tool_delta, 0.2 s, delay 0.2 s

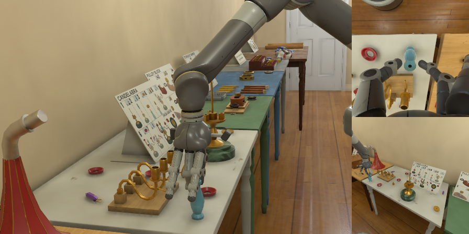R 31 467 1148, 1 100 0, -35 0 -94, 40, tips 0 -33 176, 30 125 157, 0 30 178, -30 125 157. Base. Camera 1374, -1 24 97, 100 5 0

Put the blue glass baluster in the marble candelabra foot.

R500500505500500500487t500508500i500501500m500492500r500501500
